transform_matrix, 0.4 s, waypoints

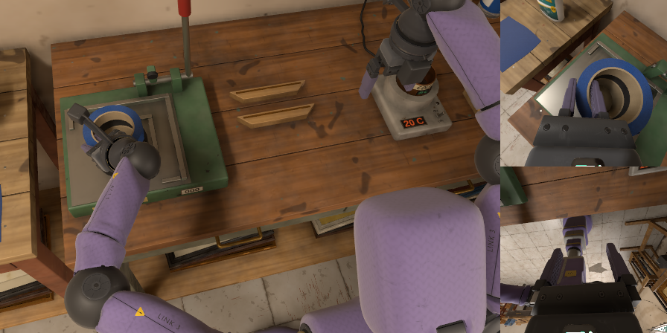R 407 -136 341, 0 0 -100, 0 -100 0, 68. L 526 355 143, 65 49 -57, 60 -80 -1, 21. Camera 47 227 867, 44 -18 -88, -25 -96 7
right matrix: 1.000 0.001 -0.001 0.407 0.001 -1.000 -0.002 -0.136 -0.001 0.002 -1.000 0.341; gripper: 0.068
left matrix: 0.464 0.597 0.654 0.526 0.339 -0.802 0.492 0.355 0.818 -0.006 -0.575 0.143; gripper: 0.021

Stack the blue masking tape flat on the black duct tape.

right matrix: 1.000 0.001 0.000 0.407 0.001 -1.000 -0.001 -0.136 0.000 0.001 -1.000 0.341
left matrix: 0.463 0.597 0.655 0.528 0.340 -0.802 0.491 0.352 0.818 -0.005 -0.575 0.142; gripper: 0.000
